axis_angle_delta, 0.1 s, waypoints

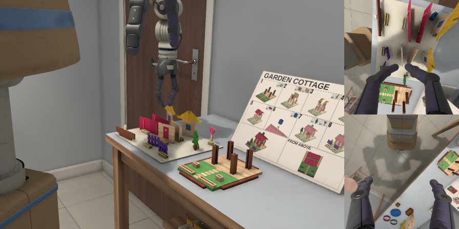R 347 11 385, 0 0 -100, 0 100 0, 126, tips 0 -74 146, 0 74 147. L 144 593 140, 0 0 -100, 36 93 0, 13, tips 0 15 146, 0 -14 147. Base. Camera 536 -445 417, -32 91 -28, 94 34 3

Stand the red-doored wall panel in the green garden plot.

right rotation: 0.38 -0.92 0.11 0.1
left position: 0.2 0.0 -5.2; rotation: -0.37 -0.29 -0.88 0.5; index: 0.0 0.0 0.0
base: -0.1 0.0 0.0
